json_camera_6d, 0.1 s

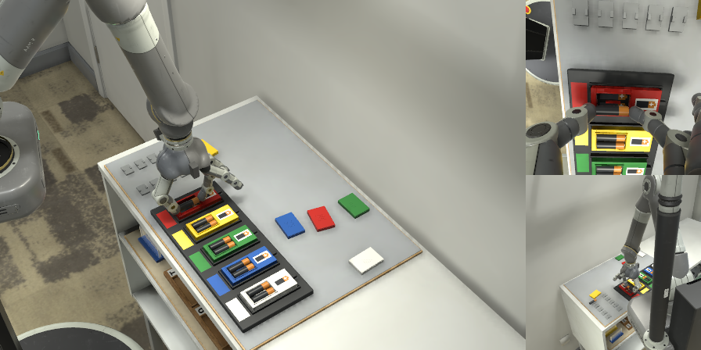R -168 55 1665, 5 71 70, 83 -42 37, 47, tips 0 -37 176, 30 114 166, 0 33 178, -30 113 165. Base. Camera 1248, -2 -72 -69
{"arm": {"position": [-0.168, 0.055, 1.665], "rotation": [-0.556, -0.564, 0.610, 0.830, -0.417, 0.371], "gripper": 0.047, "thumb": [0.000, -0.037, 0.176], "index": [0.030, 0.114, 0.166], "middle": [0.000, 0.033, 0.178], "ring": [-0.030, 0.113, 0.165]}, "base": [0.000, 0.000, 0.000]}

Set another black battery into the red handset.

{"arm": {"position": [-0.167, 0.057, 1.666], "rotation": [-0.555, -0.564, 0.612, 0.831, -0.417, 0.369], "gripper": 0.043, "thumb": [0.000, -0.036, 0.176], "index": [0.030, 0.113, 0.166], "middle": [0.000, 0.032, 0.178], "ring": [-0.030, 0.114, 0.165]}, "base": [0.000, 0.000, 0.000]}
